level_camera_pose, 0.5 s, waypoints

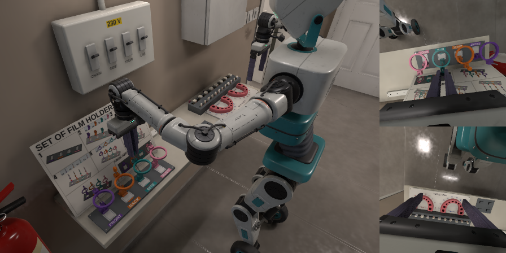R 347 573 1148, 0 100 0, -59 0 -81, 128. L -197 636 636, 0 100 0, -60 0 -80, 12. Base. Camera 795, 1 63 78, 100 -2 0
R587643537500600500441500419128 L451659409500600500440500420012 B500500500

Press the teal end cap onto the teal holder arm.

L451661409500600500440500420000
